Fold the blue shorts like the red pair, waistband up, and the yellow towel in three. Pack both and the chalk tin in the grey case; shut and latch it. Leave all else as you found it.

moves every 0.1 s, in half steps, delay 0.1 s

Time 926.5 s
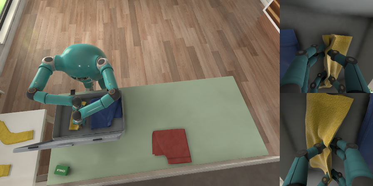C565 R365799340473596497596527512000t500493642i512510645m488510645e308728351 L370797312472596497405472489000t500508643i512490645m488491645e451733351

R480472496503500492500 L479472497501500489500
R479474497500502492500t500519489i500481491 L478474496500500492500
R477476499500500492500 L476476497500500492500
R476476497500500492500 L476476497500500492500
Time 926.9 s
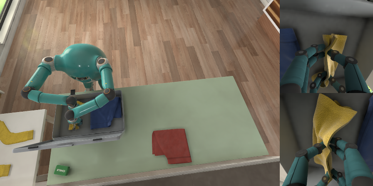C565 R360793340479598498597521512000t500493642i512510645m488510645e300726352 L366791312480598498403479489000t500508643i512490645m488491645e443729350

R475478496502500490500 L475476496500500492500
R473478497502500490500e457488512 L473478497502500490500
R472480496500500492500 L472480498502500490500
R470482497500500492500 L470480497500500492500
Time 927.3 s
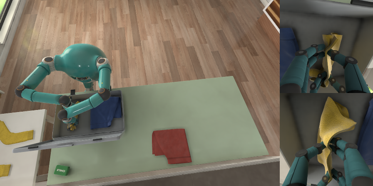C565 R355788339486599499598514513000t500493642i512510645m488510645e290724354 L360786311486599499402486488000t500507643i512490645m488491645e434726349

R470484497502500490500 L472482496499500490500i500520491
R469484495502500490500 L469484495501500489500
R469484495500500492500 L469486495502500490500
R470486497502500493500 L470486497500500492500m500518491
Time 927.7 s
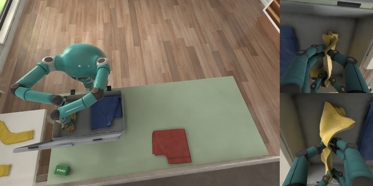C565 R349784338493600499599507513000t500494642i512510646m488510645e281723357 L354782310494600499401494489000t500507643i512490646m488491645e422724348

R475490499502500493500 L475490496499500493500
R479494497500500494500 L479492497500500494500
R485496498502500496500 L485494498
R493496498 L492498500
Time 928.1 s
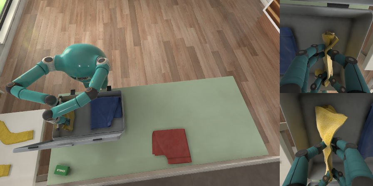C565 R343782337499600500599501513000t500494642i512510646m488510645e273723360 L348780310499600500401499489000t500507643i512490646m488491645e412723349

R499498499
hold
hold
hold
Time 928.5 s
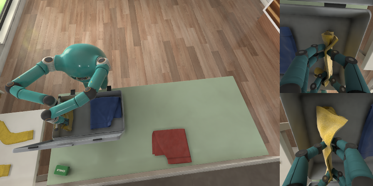C565 R342781337499600501599500513000t500494642i512510646m488510645e272724360 L347779310500600500401500489000t500507643i512490646m488491645e411723349

hold
hold
hold
hold
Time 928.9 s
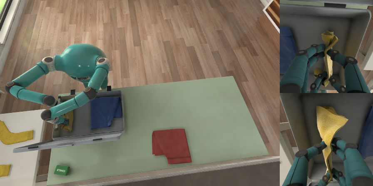C565 R342782337499600501599501513000t500494642i512510646m488510645e272724360 L347779310500600500401500489000t500507643i512490646m488491645e411723349

hold
hold
hold
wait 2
R499494501 L500494500
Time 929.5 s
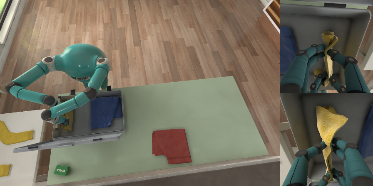C565 R342781337499600501599501513000t500494642i512510646m488510645e272724360 L347780310500600500401500489000t500507643i512490646m488491645e411723349

R499488501 L499490499
R497484500499502499500 L497486500
R497480500 L497484500501498499500
R497476500 L497482500
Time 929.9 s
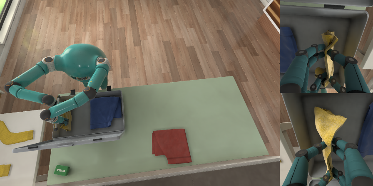C565 R342779337500600500599500512000t500494642i512510646m488510645e272723361 L347777309500600500401500488000t500507643i512490646m488491645e411723350

R497474500e501482507 L497480500
R497474500 L496478498
R496474501 L494478500
R494474500 L496480501499500499500
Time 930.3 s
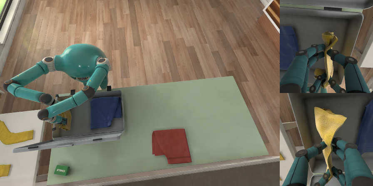C565 R341773337500600500599500512000t500494642i512510646m488510645e271720362 L346773309500600501401500488000t500507643i512490646m488491645e408721351

R497478500 L497482500
R500482500 L499484499
R499488501499500501500 L499490499
R497494500 L499496499
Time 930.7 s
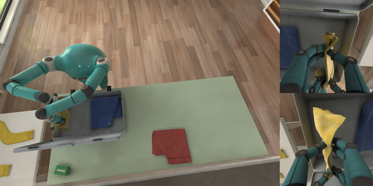C565 R341769337500600500599500512000t500494642i512510646m488510645e271718363 L346769309501600500401501488000t500507643i512490646m488491645e407720352

hold
R500498500 L500500500
hold
hold
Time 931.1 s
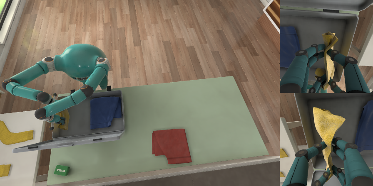C565 R340768337499600500599501512000t500494642i512510646m488510645e271718363 L345769309501600500401501488000t500507643i512490646m488491645e406719352

hold
hold
hold
hold
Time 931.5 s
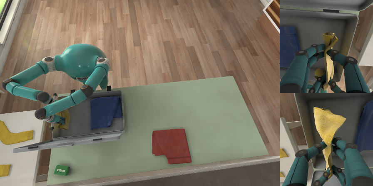C565 R340768337499600500599501512000t500494642i512510646m488510645e271717363 L345769309501600500401501488000t500507643i512490646m488491645e406719352

hold
hold
hold
hold
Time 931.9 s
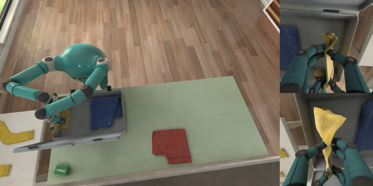C565 R340768337499600500599501512000t500494642i512510646m488510645e271717363 L345769309501600500401501488000t500507643i512490646m488491645e406719352

hold
hold
hold
hold
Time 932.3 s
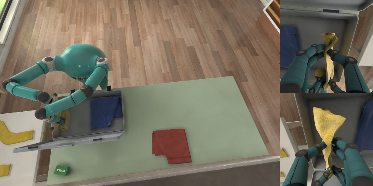C565 R340768337499600500599501512000t500494642i512510646m488510645e271717363 L345769309501600500401501488000t500507643i512490646m488491645e406719352

hold
R496504498 L496502498
R492510500 L490508498
R487514498 L486514499
